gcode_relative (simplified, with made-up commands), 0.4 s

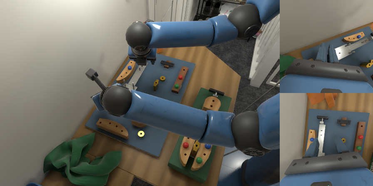R 555 -13 114, 13 -44 -89, -96 -27 -1, 51. L 631 193 109, 59 -38 -71, -54 -84 0, 13. Base. Camera 320 488 672, 28 -51 -82, -91 -40 -6

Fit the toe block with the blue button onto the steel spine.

T1 G91 G1 X-1.0 Y5.2 Z-2.2 A14.5 B2.9 C-35.8 S51.5
